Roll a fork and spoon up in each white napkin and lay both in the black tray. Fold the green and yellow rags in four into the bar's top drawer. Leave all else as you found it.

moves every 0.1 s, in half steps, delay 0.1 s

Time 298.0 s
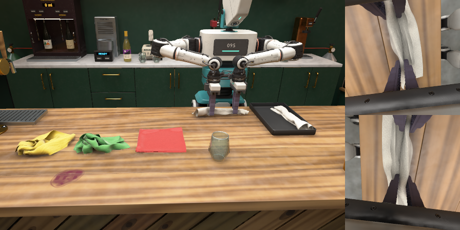C524 R554636559500600500502500400019e485555587 L585635562500600501496499600010e657557581

R500468500e497482503 L502468494
R502468501e497482503 L502466494
R502466501e499484502 L503466495
R504460501502498501500e501478502 L504462491498502499500
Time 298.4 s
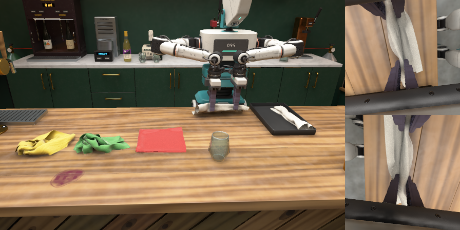C524 R554629559500600500502500400018e485552587 L585628562500600501496499600010e657554581

R508456502502500499500 L507456487498504499500
R512452501502504501500 L512450485500508500500e507470506
R515448500502508501500 L515446481500512500500
R518448501502510501500 L518448478500514500500
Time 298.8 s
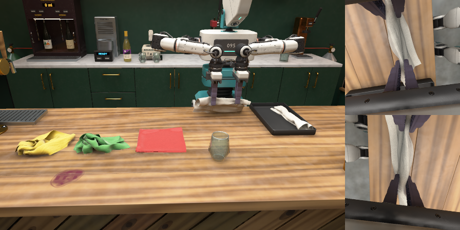C524 R555620559500600500498500400018e486548587 L587619560500600501500499600010e658549582

R520452501502512499500 L519452476500516500500
R522460502502514499500 L521460476500518500500
R522470504504516501500 L521470476500520500500
R524480504504516501500 L521480475500520500500
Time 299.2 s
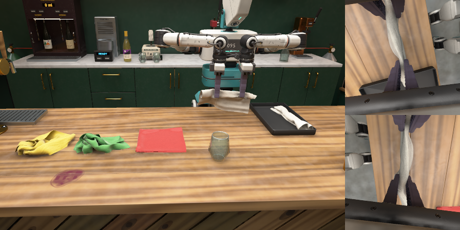C524 R559610558500600501486501401018e490543586 L591609556500600502512498599010e660545583

R526486503502518499500 L521486475500520500500
R528490505502520499500 L520490472501524498500
R530490506502522499500 L522492473501526498500
R533492507502524499500e527486493 L522492471500528500500
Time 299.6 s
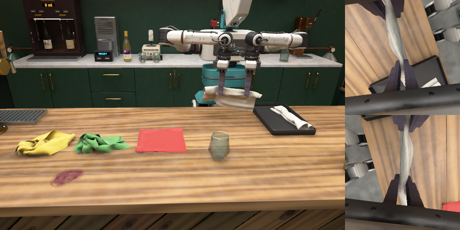C524 R565607559500600502470502405018e495541584 L595606551501600504528496596010e661545584

R537492508502526499500 L523492469500530500500
R539492508504528499500 L522492471500532500500
R539494508504528499500 L520494470501532498500
R542494507503528497500 L518494470501532498500
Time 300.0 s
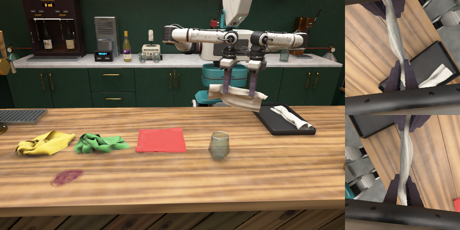C524 R572606560501600504450504414018e501539583 L600604546502600505549494587010e661546583

R542494507503530497500 L518496472501534498500e492496500
R544496507503528497500 L517496474500534500500e496494501
R544496505503528497500 L515496473498532499500
R543496503503528497500 L513496473499532498500
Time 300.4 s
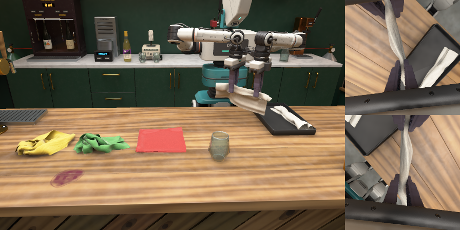C524 R580605560503600505430506429018e507537581 L605604540505600506569492572010e659545583

R543496503503528497500 L513498474501530498500
R543498503501526496500e530490497 L510500476501530498500
R543500501501528496500 L508500477501532498497
R544500499502530494500 L506500477501534498500
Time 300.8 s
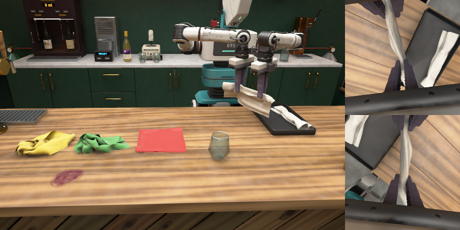C524 R589605561506600506416508447018e514536580 L608603535508600506583490555010e656546583

R546500498502530494500 L504502476499536498500
R544502497501530496500 L502504478499536498500
R547502496501532496500 L502504478501534498500
R545504493500530494500 L503506480501534498500
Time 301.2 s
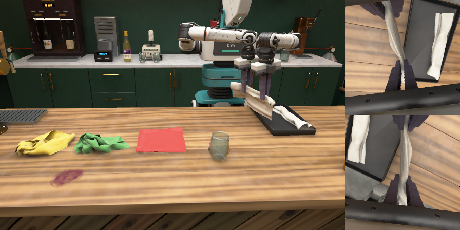C524 R598605560508600505405509470018e520536579 L610604530512599504594488531009e653546582

R543506495500526494500e525498500 L502506484499532498500
R543506495500522492500e525498500 L504508486499528498500
R540504496500520492500 L507508489499522498500
R536506497500514492500 L510510492499516496500
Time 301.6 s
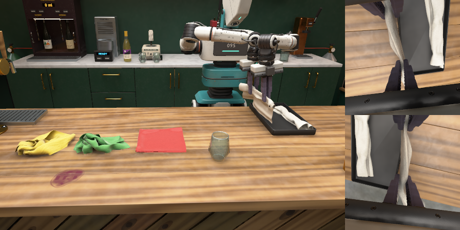C524 R606607558512599503401512492018e527535579 L611605527515599502598485509008e650547582

R532508498500506492500 L512510495499512496500
R521504499500502494500
hold
hold
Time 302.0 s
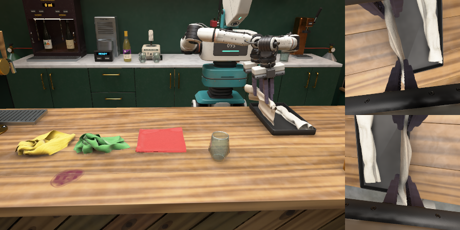C524 R612608558516599502401516501018e530537579 L614607526518598500598482501008e651548582

L496500499
hold
hold
hold
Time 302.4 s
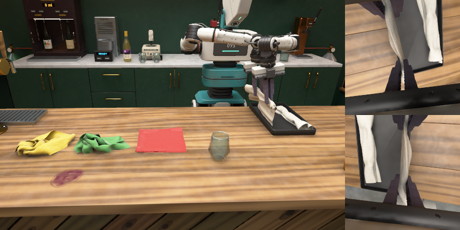C524 R612608558516599502401516501018e530537579 L614607525519598500598481501008e651548582

hold
hold
hold
hold
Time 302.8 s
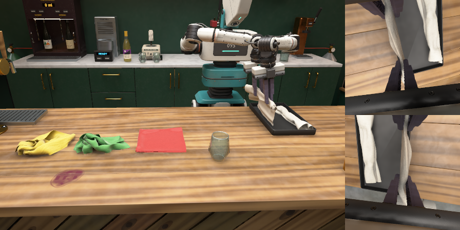C524 R612608558516599502401516501018e530537579 L614607525519598500598481501008e651548582

hold
hold
hold
hold
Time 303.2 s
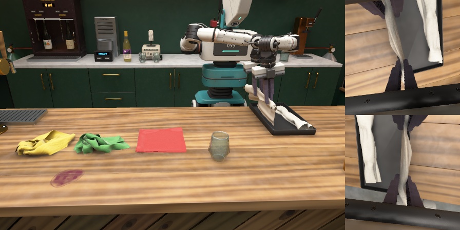C524 R612608558516599502401516501018e530537579 L614607525519598500598481501008e651548582

hold
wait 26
R507508498499496504500 L496514499500502508500
R511520497497496510500 L496528499500502516500e535510501
R516526496497496512500 L502534501500502516500
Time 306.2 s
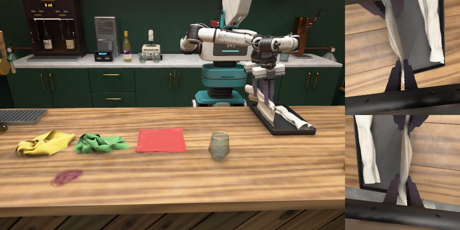C524 R612610558513599502401513501018e531537579 L614609525515599500599485500008e652548582

R515528498497496510500 L504532501500500515500
R516530500498496508500 L505532503500500515500
R518530501498496508500 L508532502499500512500
R523528500497496505500 L512532503499500510500
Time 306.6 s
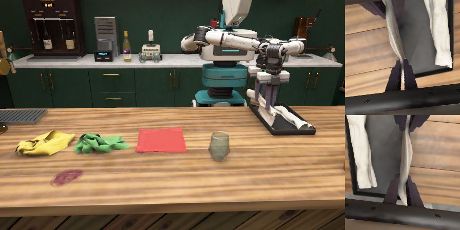C524 R615617557504600502400504501018e540540579 L616616525506600500600494500008e661552582

R525526500497496503500 L514528504
R525522500498496499500 L514524502
R525518498 L514520502
R527514499500496494500 L516518502500500500500
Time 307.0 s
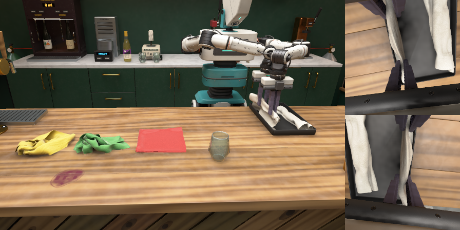C524 R619623558501600501400501501018e547543580 L621622526503600500600497500008e667556583

R529512501498496491500 L516516502501502498500
R527510501498496491500e506504502 L516514502501502496500
R527510501498496491500e508504502 L516514502500500494500
R527510501499496487500 L516514502500500492500
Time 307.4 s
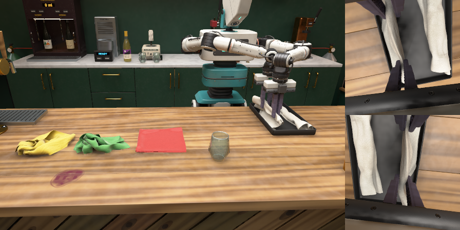C524 R624626558505600501400505501018e550546580 L625625526506600500600494500008e669557584

R527510501500496484500 L516512502501500488500
R525508500501496482500 L514512502500500484500
R525508500500496477500 L512510501501500482500
R525506500498496475500 L512510501501500480500e467492491
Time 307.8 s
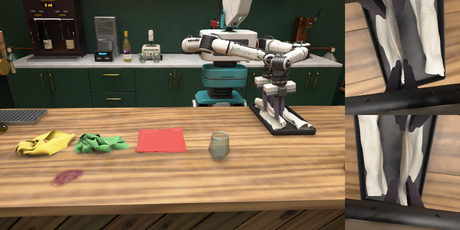C524 R628629558515599502401515501018e548548579 L630628526517598500598483500008e667558583

R523504500499496473500 L510508501500500477500
R521502499501496473500 L508506500500500477500
R516502500501496473500 L506506502502500478500
R516502500499496471500 L506508502502500478500
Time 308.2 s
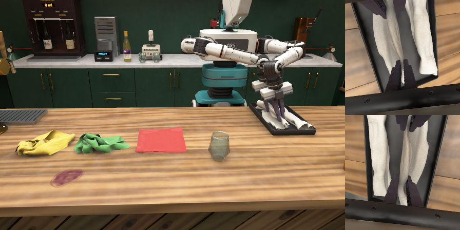C524 R632630558532595503405532501018e540552577 L633630526534594501594466500008e660557582

R516500500499496471500 L504506501500500475500
R514500502499496471500e456522495 L504506501500500475500
R515500500500498469500e453530496 L502506501500502475500
R513498499500498469500e449538497 L500504500501502473500
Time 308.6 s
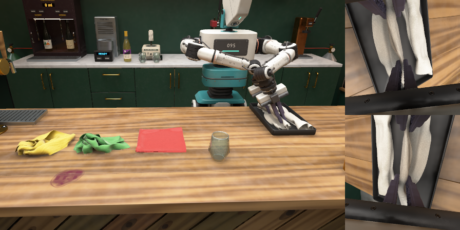C524 R634632558550586503414550501018e530557575 L635631526552586502586448500007e650559580

R510496501499496471500 L498502501501500473500
R506494500499496481500 L498502501500500484500
hold
hold
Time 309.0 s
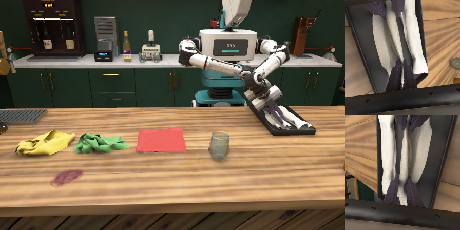C524 R635632558563578504422563502018e522564575 L636631526565576502576435499007e640562581

hold
hold
hold
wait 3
R508492500495498495515 L498502501499500502516
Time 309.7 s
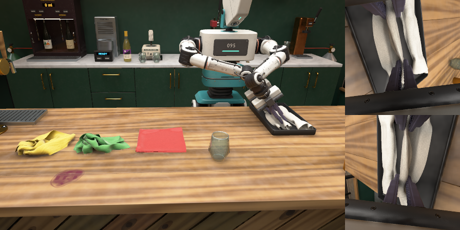C524 R635632558563578504422563502018e522564575 L636631526565576502576435499007e640562581

R511490499 L501500502
R509488496 L501498502499498502500
R507490498495496497500 L500498500
R504494499
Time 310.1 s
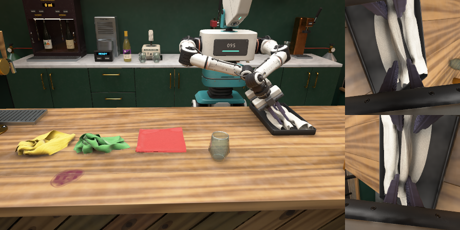C524 R636631558564577504423564502018e522564575 L637631527564576502576436499024e641562581

hold
hold
hold
hold
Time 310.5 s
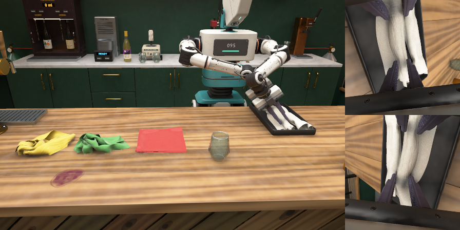C524 R637630558565576503424565499033e522564575 L636631527564577502577436500023e641562581

hold
R496500499 L496498499
R490498497 L492496500500500500503
R484494498 L484494500
R480492499 L480492499
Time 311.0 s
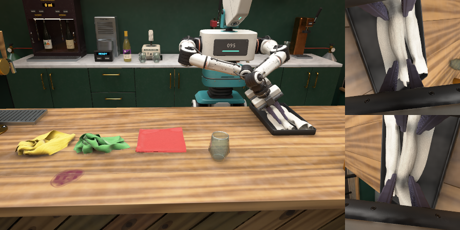C524 R635630558565576503424565499033e521564575 L635630527564577502577436500023e640562581

R477492500 L477492500
R475492500 L477492500
R477490500499500502500 L478490498
R478490498499500502503 L478490498499500502503
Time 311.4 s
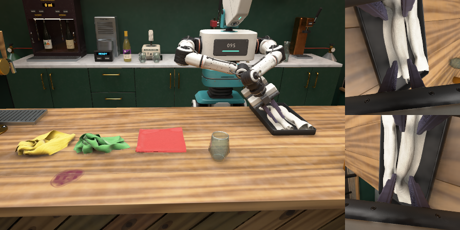C524 R630628558565576503424565499033e516563575 L630628526564577502577436500026e635562581

R480490499501500502500 L478490498499500504500
R478488498501500504500 L478486498
R477486500 L477484500501500502500
R475484500499500504500e487478503 L477482500501500504500
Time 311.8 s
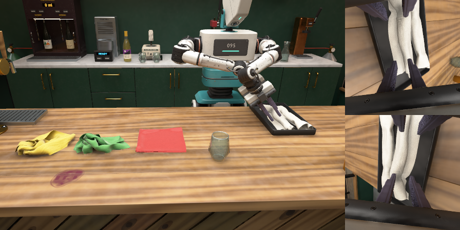C524 R625625558563578503422563499036e512561576 L625625526562578502578438500029e630561582

R475480500500500508500 L477480500498500508500
R475476502499500510500 L475476500499500510500
R475470502499500512500 L475472502501500513500
R472466503501500513500 L472464503499500512500
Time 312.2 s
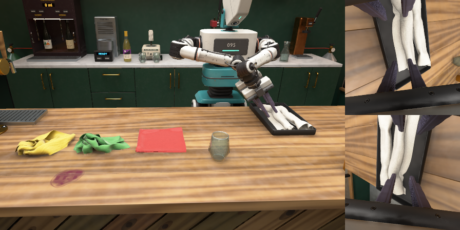C524 R620620558558581502419558499036e509556577 L620621526557582503582443500029e628559583

R474462506501500513500 L476460504499500512500
R474462506499500510500 L478460507499500510500
R484476504500500506500 L486474505500500506500
R496492501
